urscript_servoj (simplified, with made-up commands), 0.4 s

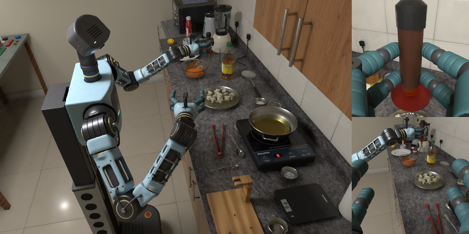R joints 13 41 14 129 116 -67 57, 404 -142 488, 26 97 -4, 97 -26 0, 90, tips 19 -53 131, 19 53 131, -19 53 131, -19 -53 131. L joints 18 38 1 111 -8 -48 131, 630 440 422, 93 37 0, 37 -93 0, 16, tips 19 16 130, 19 -16 130, -19 -16 130, -19 17 130. Torso joints 860. Base. Camera 254 -992 1082, 9 78 -62, 99 -16 -6
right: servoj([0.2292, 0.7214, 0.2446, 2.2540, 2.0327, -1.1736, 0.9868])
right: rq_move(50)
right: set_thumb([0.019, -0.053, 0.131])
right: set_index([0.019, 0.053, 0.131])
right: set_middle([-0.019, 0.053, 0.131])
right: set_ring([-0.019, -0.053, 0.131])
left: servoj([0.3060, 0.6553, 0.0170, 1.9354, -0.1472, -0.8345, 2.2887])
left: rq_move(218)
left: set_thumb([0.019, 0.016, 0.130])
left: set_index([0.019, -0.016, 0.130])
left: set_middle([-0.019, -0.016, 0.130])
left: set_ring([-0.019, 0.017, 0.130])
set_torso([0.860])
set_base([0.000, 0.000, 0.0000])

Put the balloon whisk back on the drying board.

right: servoj([0.2292, 0.7215, 0.2447, 2.2550, 2.0319, -1.1735, 0.9856])
right: rq_move(49)
left: rq_move(252)
left: set_thumb([0.019, -0.006, 0.120])
left: set_index([0.019, 0.019, 0.108])
left: set_middle([-0.018, 0.020, 0.107])
left: set_ring([-0.020, -0.021, 0.106])
set_base([0.000, -0.009, 0.0000])
